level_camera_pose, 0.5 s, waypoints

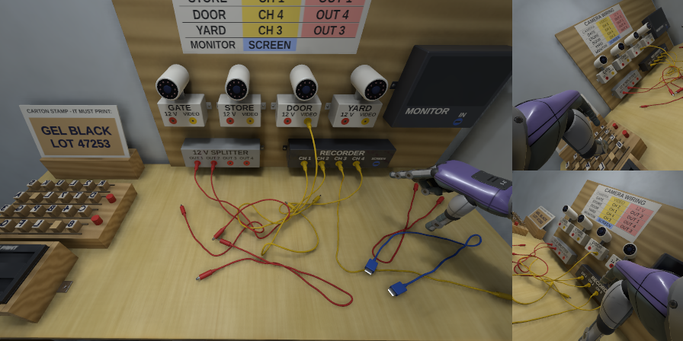R 314 333 280, -21 90 38, -42 -44 79, 71, tips 15 -12 123, 15 104 124, 6 44 74, -10 40 66. L -460 292 203, 14 93 35, -35 38 -86, 17, tips 15 -24 124, 16 -69 125, 6 -43 74, -10 -40 66. Base. Head 0 43. Camera 514, 0 68 74, 100 0 0
R578583320479590538458456579071t500500500i500500500m500500500r500500500 L385573301514593535465538414017t500500500i500500500m500500500r500500500 B500500500 E500500

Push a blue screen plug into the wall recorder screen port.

R577588329456590501458478588039t500525502i500478501r500500499 Lm499500500
